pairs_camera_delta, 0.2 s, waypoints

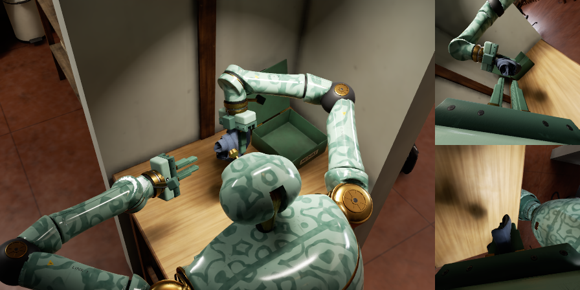R 67 10 1324, 10 91 41, 67 24 -70, 13. L -68 52 1207, 71 -33 62, 12 93 36, 16. Base. Camera 1221, 1 -68 -74

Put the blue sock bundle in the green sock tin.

R: position x=+37 y=-17 z=+34 rotation rx=+4.0 ry=+0.0 rz=+0.7 grip=-6 | L: position x=+0 y=+0 z=+0 rotation rx=-0.1 ry=-0.2 rz=+0.1 | base forward=+0 left=+1 turn_left=+0.0
